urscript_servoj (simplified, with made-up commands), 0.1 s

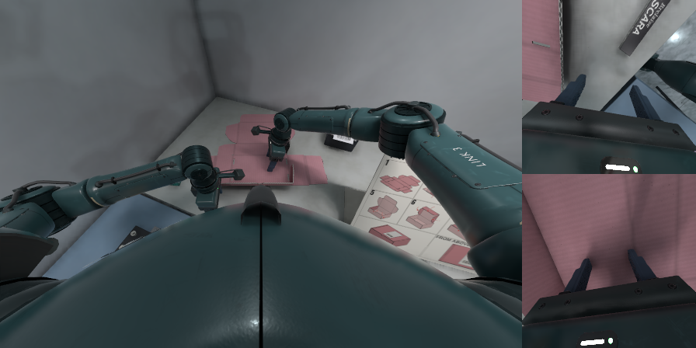R joints 76 11 -109 59 98 -56 -46, 534 -36 16, 0 20 -98, 100 2 0, 66. L joints 44 41 -71 120 55 -94 -17, 331 140 59, 0 0 -100, -100 -2 0, 79. Torso joints 453. Base. Head 0 56. Camera 97 0 569, 56 0 -83, 0 -100 0
right: servoj([1.3239, 0.1983, -1.8957, 1.0220, 1.7121, -0.9815, -0.8000])
right: rq_move(102)
left: servoj([0.7657, 0.7202, -1.2465, 2.0930, 0.9518, -1.6451, -0.2981])
left: rq_move(71)
set_torso([0.453])
set_base([0.000, 0.000, 0.0000])
set_head([0.0002, 0.9767])

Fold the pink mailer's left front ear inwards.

right: servoj([1.2934, 0.1836, -1.9017, 0.9863, 1.7044, -0.9538, -0.8155])
right: rq_move(103)
left: servoj([0.7707, 0.7168, -1.2430, 2.0814, 0.9601, -1.6452, -0.3068])
set_torso([0.452])
set_base([0.000, 0.000, 0.0003])
